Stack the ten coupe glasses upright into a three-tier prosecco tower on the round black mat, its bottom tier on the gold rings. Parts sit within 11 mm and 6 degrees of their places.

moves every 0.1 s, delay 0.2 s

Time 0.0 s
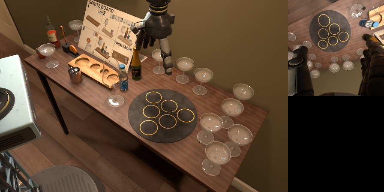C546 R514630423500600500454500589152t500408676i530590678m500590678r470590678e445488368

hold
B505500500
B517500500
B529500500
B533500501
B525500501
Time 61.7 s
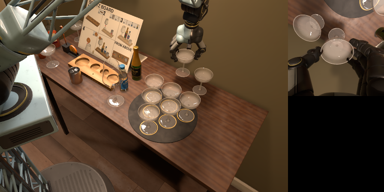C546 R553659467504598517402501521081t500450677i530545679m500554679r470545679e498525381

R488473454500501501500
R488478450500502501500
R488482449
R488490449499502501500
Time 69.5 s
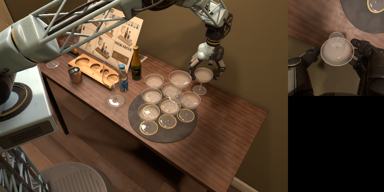C546 R577680455500600500403500526087t500446677i530547678m500556679r470547678e510547387

Rt500509499r500497501
Rt500509499
Rt500509499i500496501r500497501
R500499500m500494500r500496500
R500494500i500496500
R499487500
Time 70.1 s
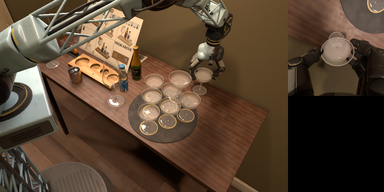C546 R577680455500600500403500526079t500452677i530546679m500554679r470544679e510547387

R492477499
R485468498500501500500
R476462496500505500500
R469460494500510500500
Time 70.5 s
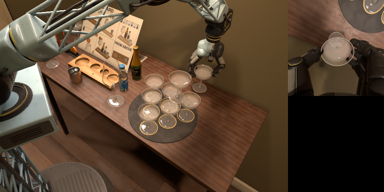C546 R574672455500600500403500526079t500452677i530546679m500554679r470544679e507540385

R464460493500514501500
R462462492500516501500
R461465490500517501500
R459467488499518501500
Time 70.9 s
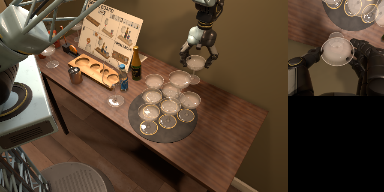C546 R560656452501600501410500543079t500452677i530546679m500554679r470544679e495522382

R457470486499518501500
R455474484500518501500
R454479480500518501500
R454483477500517501500
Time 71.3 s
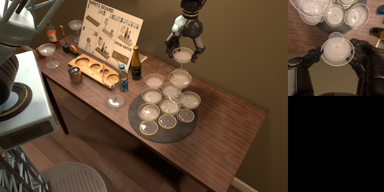C546 R542644447501600500424501565079t500452677i530546679m500554679r470544679e480504379

R454489474499517502500
R455494471499518502500
R459499467500518501500
R464503463500516501500
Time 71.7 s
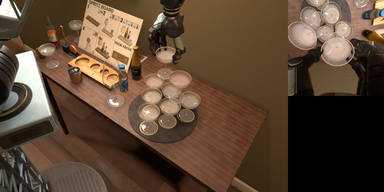C546 R523639437501600500443500582079t500452677i530546679m500554679r470544679e463492375

R475508458500512501500
R489512454499508501500
R502512453499504501500
R509510458
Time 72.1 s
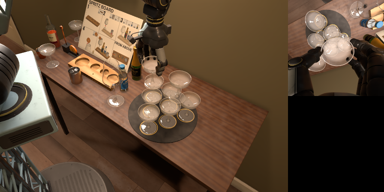C546 R512641422501600501458500591079t500452677i530546679m500554679r470544679e454486372

R510507469
R507505481
R504502491
hold
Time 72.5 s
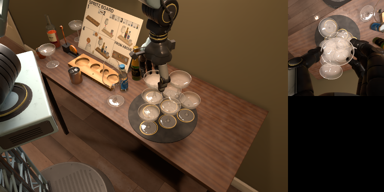C546 R515646406500600500460500592079t500452677i530546679m500554679r470544679e455486365

hold
hold
R503505500
R506510499501501500500
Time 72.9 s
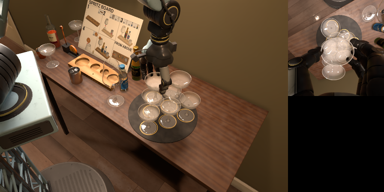C546 R515646405500600500460500592079t500452677i530546679m500554679r470544679e456487365

R506512498
R504510498501500500500
R501506500
R500504500
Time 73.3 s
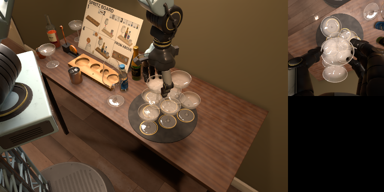C546 R517650405500600501461499592079t500452677i530546679m500554679r470544679e459488365

R500501500
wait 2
Rt500491500i500506500m500506500r500506500
Rt500492500
Rt500492500i500506500m500506500r500506500
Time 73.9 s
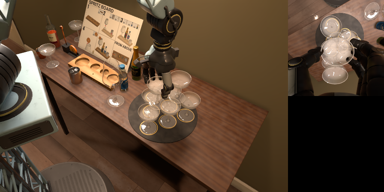C546 R517651405500600501461499592079t500452676i530546679m500554679r470544679e461489365

R500501500500500501500t500492500i500506500m500506500r500506500
Rt500492500m500506500
Rt500492499i500504499m500505499r500504499
Rt500492499r500503499
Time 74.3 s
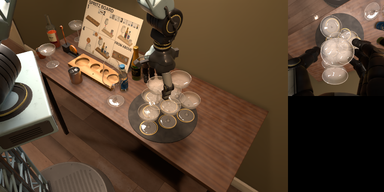C546 R517651405499600501461498592097t500442677i530553679m500562679r470552679e462490364

Rr500503499
Rt500496500m500501500
Rt500497500
hold
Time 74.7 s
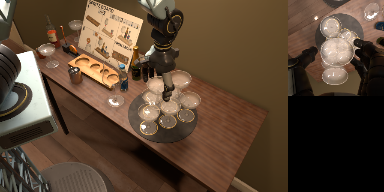C546 R517651405499600501461498592108t500434676i530556678m500566678r470555678e462490364

Rt500499500
R500498500
R500493500
R500487500
R498483502
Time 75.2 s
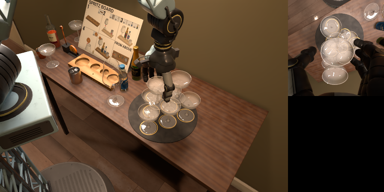C546 R517650405499600501461498592111t500432676i530556678m500567678r470556678e461489364

R496482505
R488485515501501499500
R480488526
R471490536500502499500
